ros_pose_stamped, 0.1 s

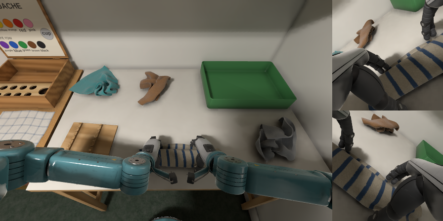R 369 -107 24, 6 15 -99, 100 1 6, 85, tips 15 -3 125, 21 97 126, 4 97 125. L 368 30 23, 6 -15 -99, -100 -1 -6, 85, tips 15 3 124, 22 -97 126, 4 -97 126. Base. Head 0 52. Camera 137 0 596, 62 0 -78, 0 -100 0
right_pose: {position: {x: 0.3692, y: -0.1071, z: 0.0241}, orientation: {x: -0.701, y: -0.709, z: -0.076, w: 0.034}}
right_gripper: {position: 0.0851}
right_thumb: {thumb_x: 0.0151, thumb_y: -0.0031, thumb_z: 0.1246}
right_index: {index_x: 0.0215, index_y: 0.0970, index_z: 0.1256}
right_middle: {middle_x: 0.0036, middle_y: 0.0970, middle_z: 0.1253}
left_pose: {position: {x: 0.3679, y: 0.0295, z: 0.0234}, orientation: {x: 0.707, y: -0.703, z: 0.074, w: 0.032}}
left_gripper: {position: 0.0847}
left_thumb: {thumb_x: 0.0147, thumb_y: 0.0030, thumb_z: 0.1244}
left_index: {index_x: 0.0215, index_y: -0.0968, index_z: 0.1257}
left_middle: {middle_x: 0.0038, middle_y: -0.0966, middle_z: 0.1256}
base: {forward: 0.0000, left: 0.0000, turn_left: 0.000}
head: {pan: 0.000, tilt: 0.901}

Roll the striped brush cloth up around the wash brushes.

right_pose: {position: {x: 0.3692, y: -0.1073, z: 0.0171}, orientation: {x: -0.701, y: -0.708, z: -0.074, w: 0.035}}
right_gripper: {position: 0.0850}
right_thumb: {thumb_x: 0.0152, thumb_y: -0.0031, thumb_z: 0.1246}
right_index: {index_x: 0.0214, index_y: 0.0969, index_z: 0.1257}
right_middle: {middle_x: 0.0037, middle_y: 0.0972, middle_z: 0.1253}
left_pose: {position: {x: 0.3677, y: 0.0296, z: 0.0162}, orientation: {x: 0.707, y: -0.703, z: 0.072, w: 0.034}}
left_gripper: {position: 0.0846}
left_thumb: {thumb_x: 0.0148, thumb_y: 0.0029, thumb_z: 0.1245}
left_index: {index_x: 0.0214, index_y: -0.0968, index_z: 0.1257}
left_middle: {middle_x: 0.0039, middle_y: -0.0968, middle_z: 0.1256}
base: {forward: 0.0000, left: -0.0001, turn_left: 0.000}
